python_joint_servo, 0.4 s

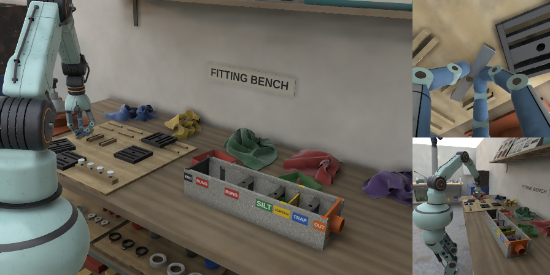R joints -41 41 90 -5 44 -66, 411 369 55, 0 0 -100, -35 94 0, 7, tips 0 -25 145, 5 1 146, -5 1 146. Torso joints 305. Base. Camera -472 -834 616, 76 54 -37, 59 -81 2
arm.servo_j([-0.717, 0.724, 1.569, -0.091, 0.774, -1.150])
arm.gripper.move(0.007)
arm.move_thumb(0.000, -0.025, 0.145)
arm.move_index(0.005, 0.001, 0.146)
arm.move_middle(-0.005, 0.001, 0.146)
torso.move(0.305)
base.move(0.000, 0.000, 0.000)

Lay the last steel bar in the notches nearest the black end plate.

arm.servo_j([-0.563, 0.537, 1.818, -0.080, 0.706, -1.320])
arm.gripper.move(0.024)
arm.move_thumb(0.000, -0.001, 0.133)
arm.move_index(-0.026, -0.015, 0.117)
arm.move_middle(0.026, -0.015, 0.117)
